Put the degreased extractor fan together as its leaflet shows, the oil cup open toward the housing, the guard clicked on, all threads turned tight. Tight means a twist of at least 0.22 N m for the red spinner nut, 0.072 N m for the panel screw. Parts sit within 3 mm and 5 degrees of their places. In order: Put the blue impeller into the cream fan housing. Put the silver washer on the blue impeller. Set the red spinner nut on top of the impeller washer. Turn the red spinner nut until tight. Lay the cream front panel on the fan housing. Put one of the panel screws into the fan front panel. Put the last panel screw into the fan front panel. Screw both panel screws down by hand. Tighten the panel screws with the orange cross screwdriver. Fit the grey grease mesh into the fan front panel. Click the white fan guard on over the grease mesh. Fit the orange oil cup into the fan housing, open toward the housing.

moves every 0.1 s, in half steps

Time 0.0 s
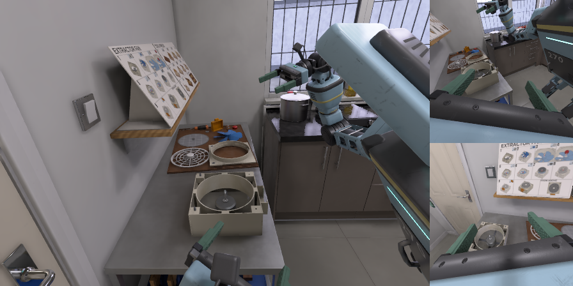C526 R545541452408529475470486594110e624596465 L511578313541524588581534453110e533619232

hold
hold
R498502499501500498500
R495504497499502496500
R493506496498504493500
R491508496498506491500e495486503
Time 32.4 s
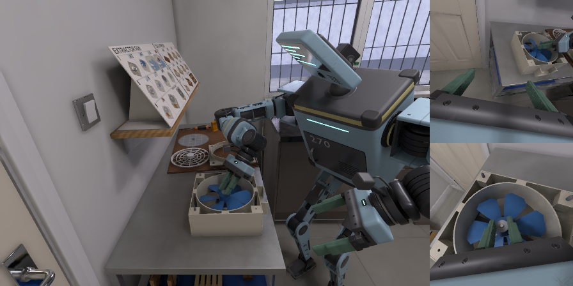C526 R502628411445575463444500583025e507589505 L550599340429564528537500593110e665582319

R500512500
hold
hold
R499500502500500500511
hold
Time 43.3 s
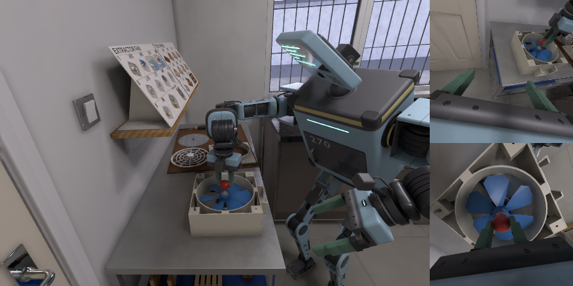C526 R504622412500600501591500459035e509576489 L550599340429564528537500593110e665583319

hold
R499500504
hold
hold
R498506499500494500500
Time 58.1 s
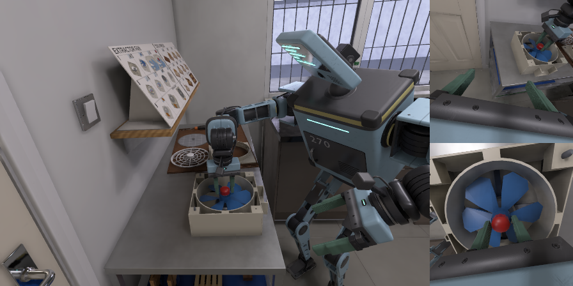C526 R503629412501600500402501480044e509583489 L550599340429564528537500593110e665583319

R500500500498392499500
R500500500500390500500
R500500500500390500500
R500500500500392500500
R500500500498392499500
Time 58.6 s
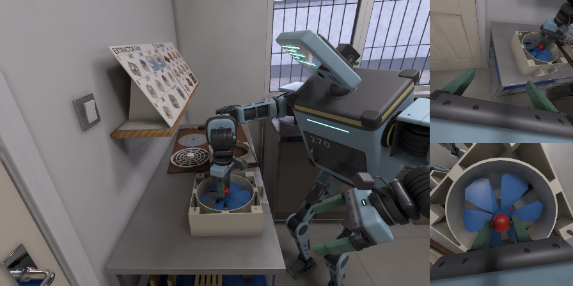C526 R503629412501600500466501406044e509582489 L550599340429564528537500593110e665583319

R500500500498392499500
R500500500500392500500
R500500500500392500500
R502500501500390500500
R500500500500390500500
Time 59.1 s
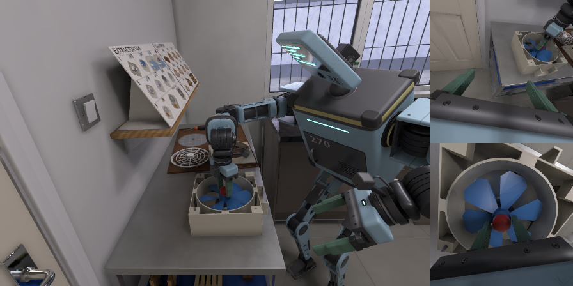C526 R503629412501600500553499415044e509581489 L550599340429564528537500593110e665583319

R500500500498392499500
R500500500498416499500
R500500500500460500500
hold
hold
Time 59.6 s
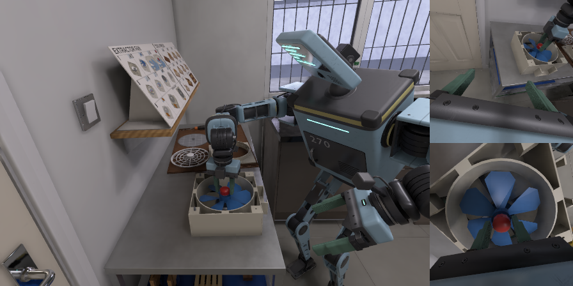C526 R503629412502600500595499469044e509581489 L550599340429564528537500593110e665583319

R500500500500500500486
hold
hold
hold
R500500500500508500500
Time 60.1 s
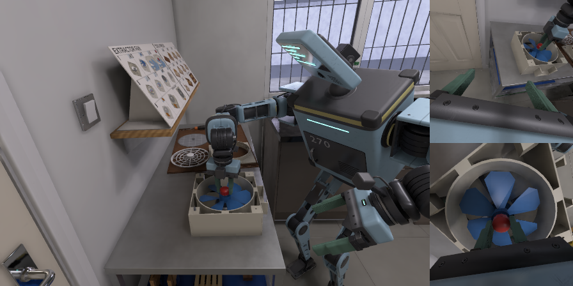C526 R503629412502600500595499468035e509581489 L550599340429564528537500593110e665583319

R500500500500546500494
R500500500500586500500
R500500500500604500500e499496502
R500500500502608501500
R500500500502608501500
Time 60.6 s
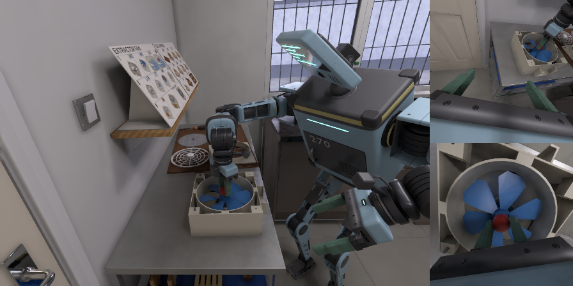C526 R503629412501600500550499413035e509580489 L550599340429564528537500593110e665582319

R500500500502608501500
R500500500502610501500
R500500500502610501500
R500500500502608501500
R500500500502608499500
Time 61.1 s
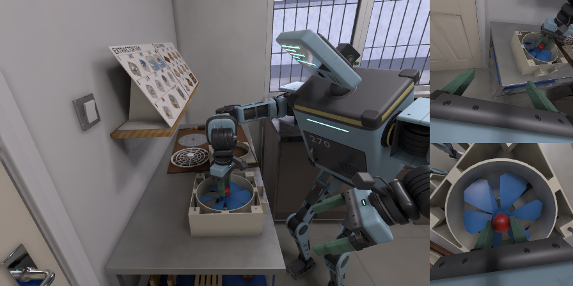C526 R503629412501600499453500412035e509582489 L550599340429564528537500593110e665582319

R500500500502610499500
R500500500502610499500
R500500500502608499500
R500500500501608498500
R500500500501610498500
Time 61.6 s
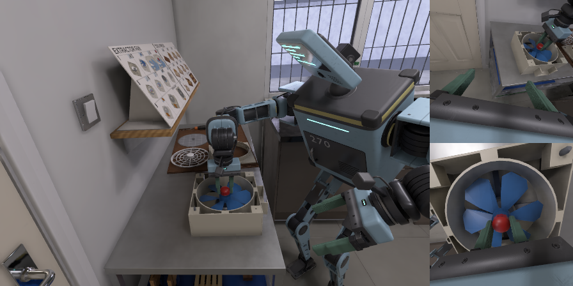C526 R503629412501600500400501504035e509583489 L550599340429564528537500593110e665582319

R500500500501610498500
R500500500501608498500
R500500500501608498500
R500500500501610498500
R500500500501610498500
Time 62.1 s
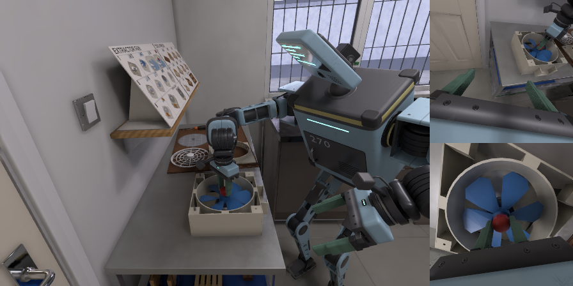C526 R503629412501600500443500582035e509585489 L550599340429564528537500593110e665582319

R500500500500608500500e499500502
R500500500500608500500
R500500500500608500500
R500500500500608500500
R500500500500610500500
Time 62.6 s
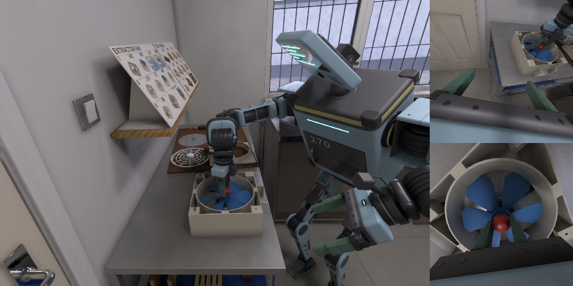C526 R503629412501600500539500592035e510586488 L550599340429564528537500593110e665583319

R500500500500602500500
R500500500500564500500
hold
R499500502500504500500
hold
hold
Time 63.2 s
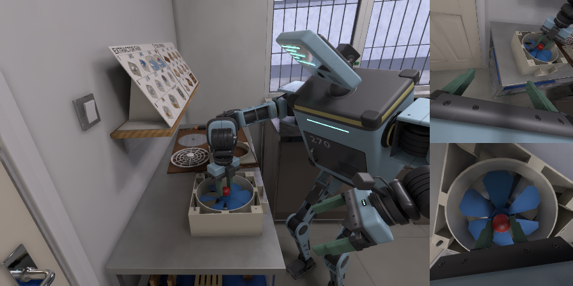C526 R503629412501600500578499563035e510588488 L550599340429564528537500593110e665583319

R500500500500500500510
R500500500500500500509
hold
hold
R500500500500492500500
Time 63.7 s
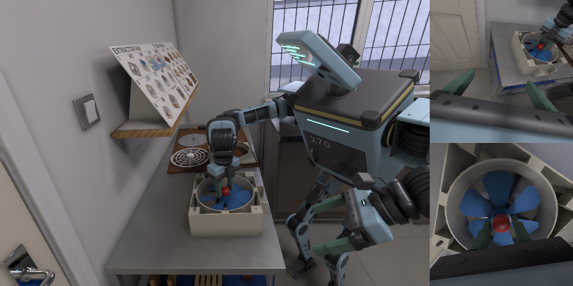C526 R503629412501600500577499563044e510588488 L550599340429564528537500593110e665583319

R500500500500454500500
R500500500500414500500
R500500500500396500500
R500500500500392500500
R498500499500392500500
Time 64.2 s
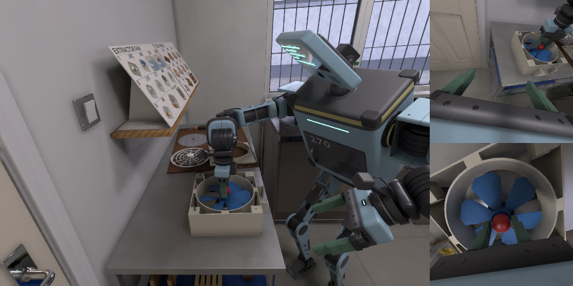C526 R503629412501600500506500600044e510586488 L550599340429564528537500593110e665583319

R498500499500392500500
R500500500500390500500
R502500501498390499500
R500500500498392499500
R500500500500392500500
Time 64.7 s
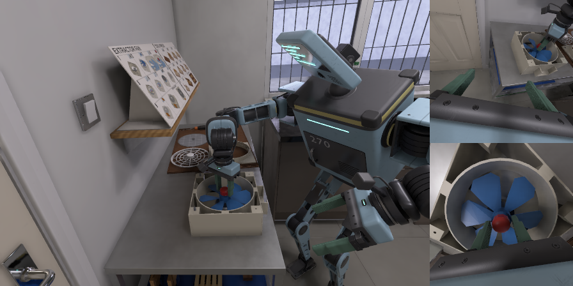C526 R503629412501600500418501558044e509584489 L550599340429564528537500593110e665583319

R500500500500392500500
R500500500500392500500
R500500500500392500500
R500500500498390499500
R500500500498390499500
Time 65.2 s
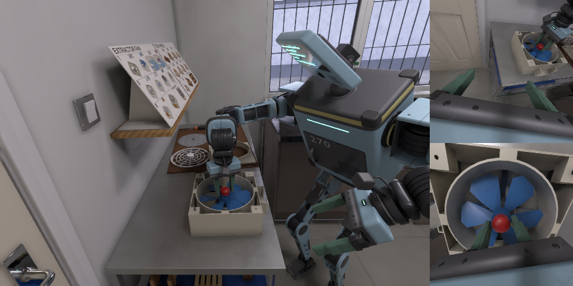C526 R503629412501600500405501470044e509583489 L550599340429564528537500593110e665583319

R500500500500392500500
R500500500500392500500
R500500500500390500500
R500500500500392500500
R500500500500392500500
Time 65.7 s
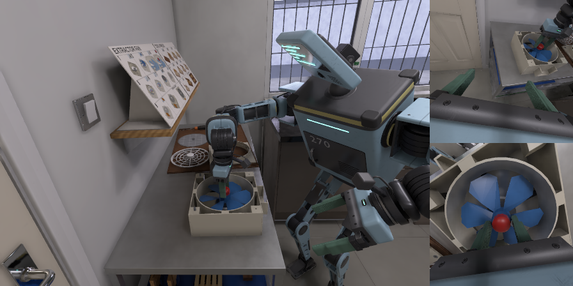C526 R503629412501600500485500401044e509582489 L550599340429564528537500593110e665583319

R500500500500390500500
R500498500498390499500
R500500500498392499500
R500500500500392500500
R500500500500392500500
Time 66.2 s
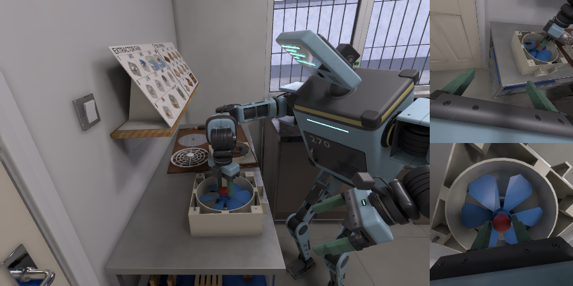C526 R503629412501600500569499428044e509581489 L550599340429564528537500593110e665583319

R500500500500400500500
R500500500500436500500
hold
hold
hold
R500500500500500500486
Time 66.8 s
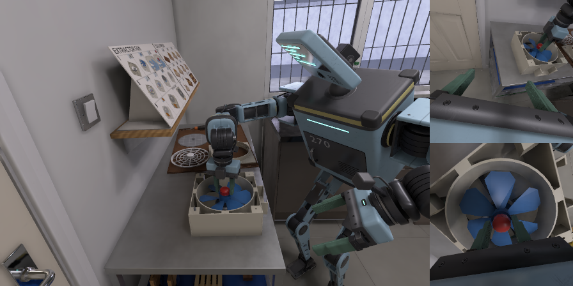C526 R503629412501600500595499469044e509580489 L550599340429564528537500593110e665583319

hold
hold
hold
R500500500500524500500
R500500500500568500495
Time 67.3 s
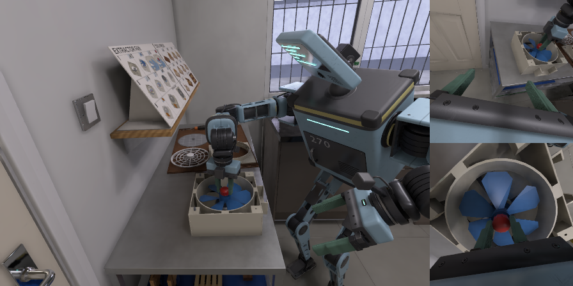C526 R503629412502600500590499456035e509581489 L550599340429564528537500593110e665583319

R500502500500598500500
R500502500502608501500
R500502500502608501500
R500500500502608501500
R500500500502610501500e500496500
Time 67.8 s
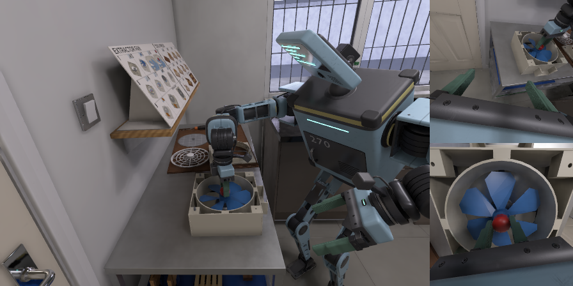C526 R503629412501600500522499402035e509582489 L550599340429564528537500593110e665583319

R500500500502610501500
R500500500502608501500
R500502500502608499500
R500502500502610499500
R500502500502610499500
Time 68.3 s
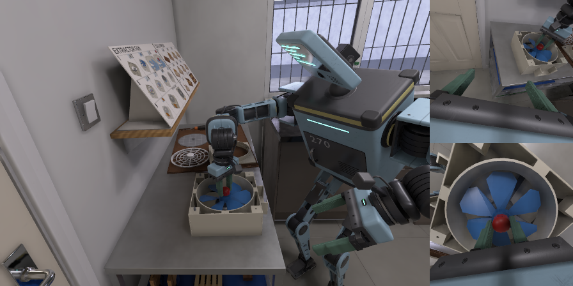C526 R503629412501600500428500430035e509582489 L550599340429564528537500593110e665583319

R500502500502608499500
R500502500501608498500
R500502500501610498500
R500500500501610498500
R500500500501608498500
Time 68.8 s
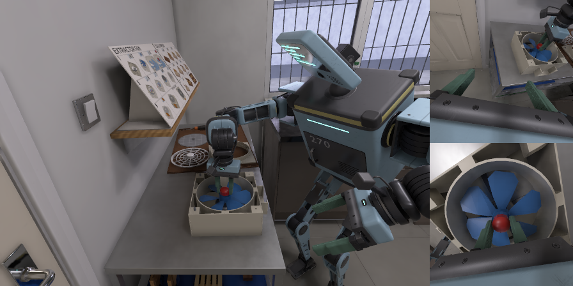C526 R503629412501600500406501534035e509584489 L550599340429564528537500593110e665583319

R500500500501608498500
R500502500501610498500
R500502500501610498500
R500502500500608500500
R500502500500608500500
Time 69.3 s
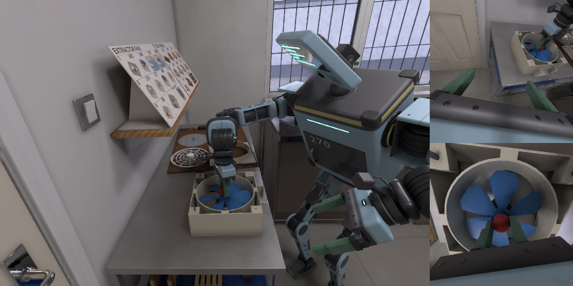C526 R503629412501600500479500598035e509586489 L550599340429564528537500593110e665583319

R500502500500608500500
R500502500500610500500
R500502500500610500500e500502500
R500502500500608500500
R500502500501584498500
